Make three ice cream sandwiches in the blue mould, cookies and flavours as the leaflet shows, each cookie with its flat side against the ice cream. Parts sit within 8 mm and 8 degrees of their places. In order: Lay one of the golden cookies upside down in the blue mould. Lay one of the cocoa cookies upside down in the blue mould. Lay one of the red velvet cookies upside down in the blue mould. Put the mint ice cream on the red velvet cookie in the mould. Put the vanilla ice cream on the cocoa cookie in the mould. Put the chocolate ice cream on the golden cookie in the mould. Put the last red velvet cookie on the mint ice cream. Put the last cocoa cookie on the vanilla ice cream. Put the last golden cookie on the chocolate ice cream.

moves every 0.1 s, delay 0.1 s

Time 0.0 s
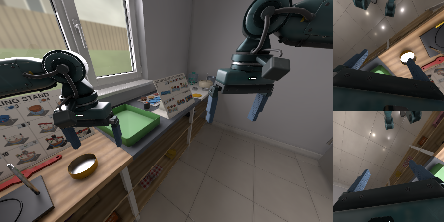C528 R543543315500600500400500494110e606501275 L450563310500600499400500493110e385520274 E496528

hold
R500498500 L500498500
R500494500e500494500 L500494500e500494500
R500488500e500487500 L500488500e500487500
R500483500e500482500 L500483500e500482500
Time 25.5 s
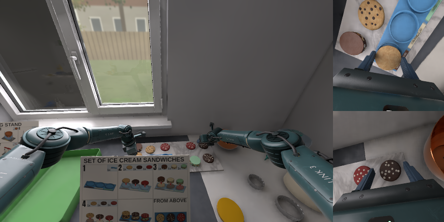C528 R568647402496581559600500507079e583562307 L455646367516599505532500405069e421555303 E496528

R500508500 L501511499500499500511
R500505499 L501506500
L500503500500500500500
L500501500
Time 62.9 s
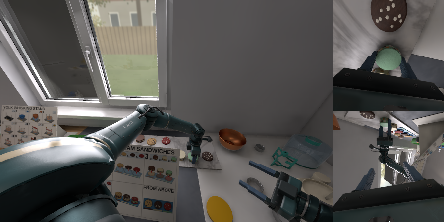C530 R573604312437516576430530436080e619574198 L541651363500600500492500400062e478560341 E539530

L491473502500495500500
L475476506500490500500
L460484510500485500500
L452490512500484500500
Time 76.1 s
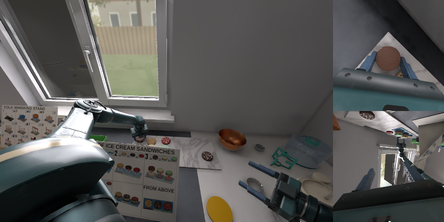C530 R573605312437516576430530436080e619574198 L451651404486594531590500543064e425554337 E539530

L500499500500500500497
R500499501 L500494500
R499498501 L500487500
L500479498500496500500
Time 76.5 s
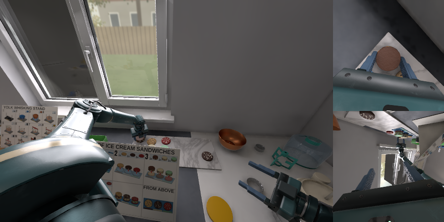C530 R573605312437516576430530436080e619574198 L450650404486594531590500543062e425553337 E539530

L500474493500491500500
L501476481500482500500
L501483468500473500500
L502490459500468500500
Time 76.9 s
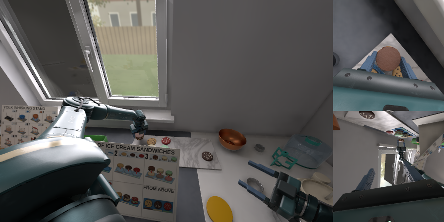C530 R573604312437516576430530436080e619574198 L451640400481594529583500556062e420549334 E539530

L502495455499468500500
L502499462499471500500
L501503472499476500500
L501506482499484500500e502497502
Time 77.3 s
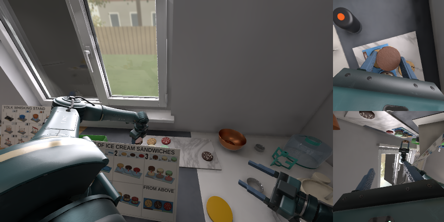C530 R573604312437516576430530436080e619574199 L452637381470594516545499589062e416549332 E539530

L501506490500490500500
L501504495
L500503497499499500500
hold
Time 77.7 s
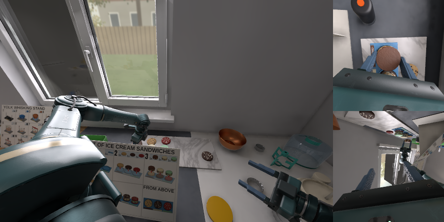C530 R573604312437516576430530436080e619574198 L452638377468594512533499594062e417548333 E539530

hold
L500500500
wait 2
L501508499
L501516499
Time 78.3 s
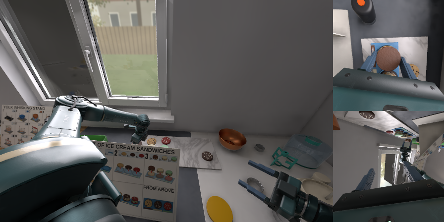C530 R573604312437516576430530436080e619574198 L452639377468594511534500594062e417548333 E539530

L501517499
L500513500500500500512
L500507500
L500502500
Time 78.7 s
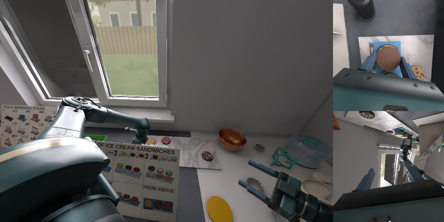C530 R573604312437516576430530436080e619574198 L452646377468594511534500594062e420550335 E539530

hold
L500501500
hold
hold
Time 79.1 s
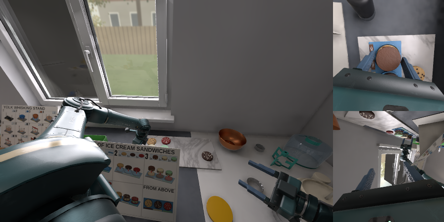C530 R573604312437516576430530436080e619574198 L452646377468594511534500594074e420550335 E539530

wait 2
R501500500 L500494500
R501500499 L501487501
R501500499 L505478502500504500500
L511474505500509500506
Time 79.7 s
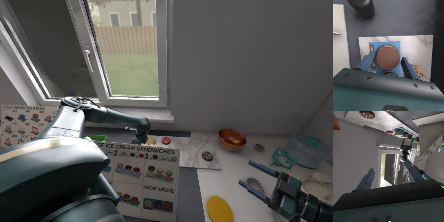C530 R573604312437516576430530436080e619574198 L452643377468594511534500594074e419549334 E539530

L527479514500516500500
L544488522500522500500
L553497527500524501500
L555504528501523501500e548501520
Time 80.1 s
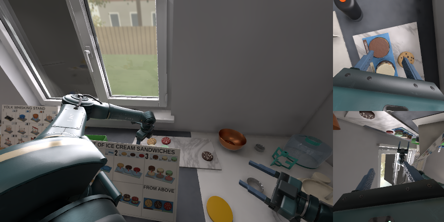C530 R573604312437516576430530436080e619574198 L467634384473594520558500581080e428548339 E539530

L556509528501522500500
L554512528500522499500
L545515523500520500500
L535515517501518500500
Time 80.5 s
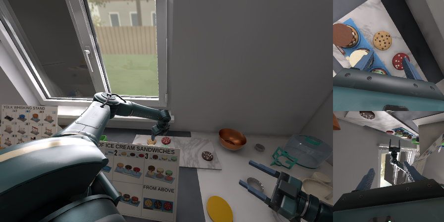C530 R573604312437516576430530436080e619574198 L490639396480594527582500557080e449551344 E539530

L523513511501513499500
L512511506500507499500
L504507503500503500500
L501504501
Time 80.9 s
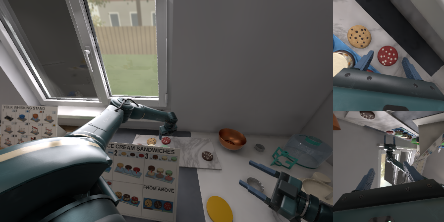C530 R573604312437516576430530436080e619574198 L499643400485594531590500544080e455555344 E539530

hold
hold
hold
hold
L499507501
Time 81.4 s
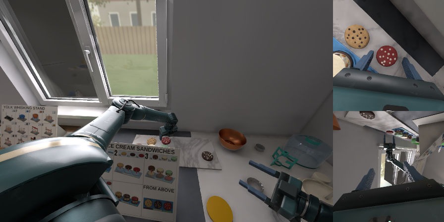C530 R573604312437516576430530436080e619574198 L499644400485594531590500543080e456555344 E539530

L497513502
L498513501
L500509500
L500504500
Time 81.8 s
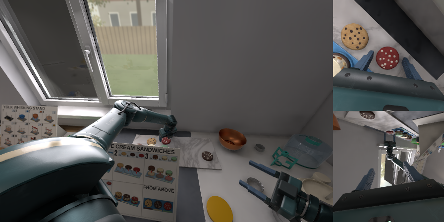C530 R573604312437516576430530436080e619574198 L499649401485594531590500543080e457558344 E539530

hold
hold
hold
L500504500
L500507500500500500497
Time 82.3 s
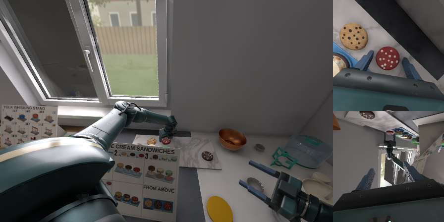C530 R573604312437516576430530436080e619574198 L499650401485594531590500543080e457558344 E539530

L500506500
hold
L500500500500500500497
hold
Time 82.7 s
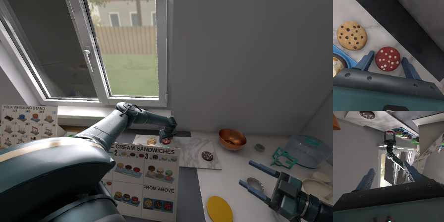C530 R573604312437516576430530436080e619574198 L499652401485594531590500543074e458560343 E539530

L500500500500500500497
hold
L500500500500500500497
hold
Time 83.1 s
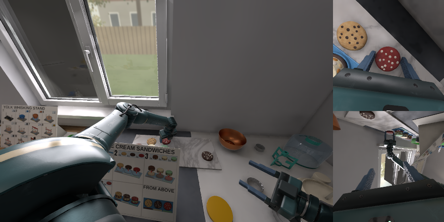C530 R573604312437516576430530436080e619574198 L499652401485594531590500543070e458560343 E539530

L500499500500500500497
R499500501 L500495500
R498501501 L500490500500500500497
R498501501 L500481497500501500500
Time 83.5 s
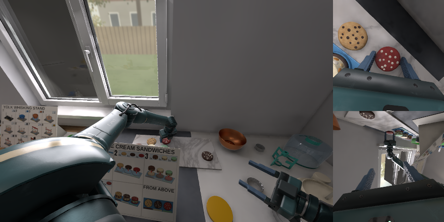C530 R573604312437516576430530436080e619574198 L499650401485594531590500543069e457559343 E539530

L499473493500503500500
L498471482500506500500
L497473472500509500500
L496479465500509500500e469482496
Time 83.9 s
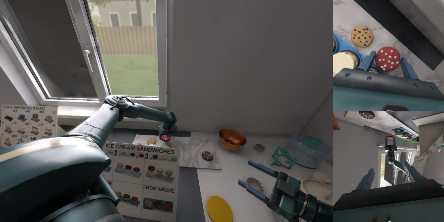C530 R573604312437516576430530436080e619574199 L498639395487594532593500537069e450552344 E539530

L495485462500509500500e472484495
L495493463500509500500
L496500468499509500500
L498505479499507500500
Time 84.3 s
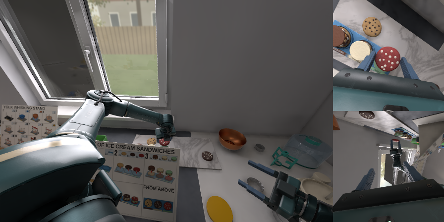C530 R573604312437516576430530436080e619574199 L496633379492594534597499523069e438546342 E539530

L499508489
L500507495
L500503499
L500501500500501500500
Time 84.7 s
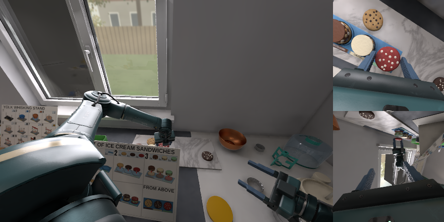C530 R573604312437516576430530436080e619574199 L495636375494594534598500519069e435547341 E539530

hold
hold
hold
L501505500
L502511499
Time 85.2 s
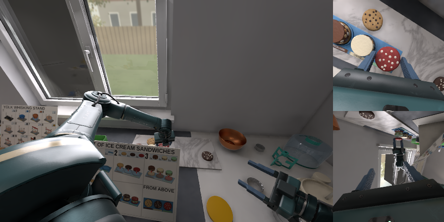C530 R573604312437516576430530436080e619574199 L495636375494594534598500518069e435547341 E539530

L502512499
L501509500500500500511
L500505500
hold
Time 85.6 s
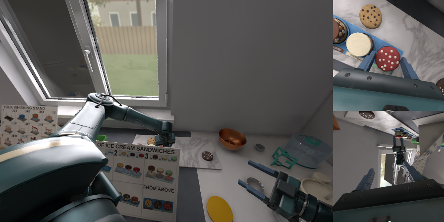C530 R573604312437516576430530436080e619574199 L496641375494594534598500518071e437549342 E539530

L500501500
hold
L500500500
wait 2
R501500499 L500494500
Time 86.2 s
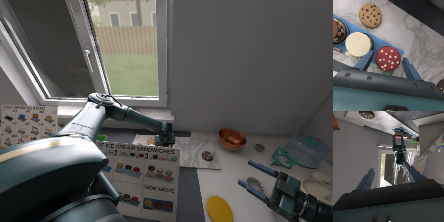C530 R573604312437516576430530436080e619574199 L496641375494594534598500518080e437549342 E539530

R502500499 L501488500500501500500
L509485499500507500500
L521486498500514500500
L538491496500520500500e522494506
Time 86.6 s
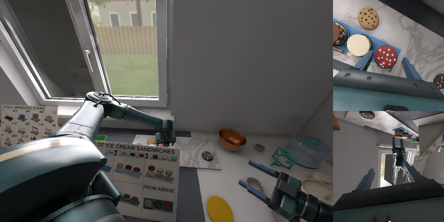C530 R573604312437516576430530436080e619574198 L499636374497594534599500510080e436548341 E539530

L552498494500524501500
L560502494500525501500
L562505493500523500500
L563506493500522499500
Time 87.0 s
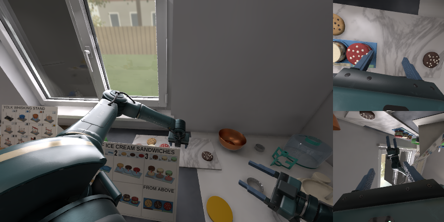C530 R573604312437516576430530436080e619574198 L522636372508594533597501475080e450547344 E539530

L563508492500522499500e548508498
L563510493500522500500
L560511493501523500500
L550511494501522499500
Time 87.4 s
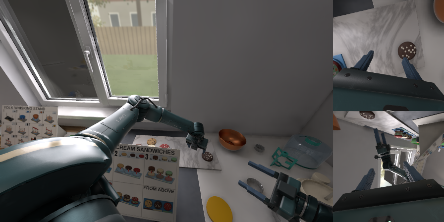C530 R573605312437516576430530436080e619575199 L550641369518594528583500444080e471552343 E539530

L539510496500519499500
L526508498500514500500
L515507499500508500500
L507505500
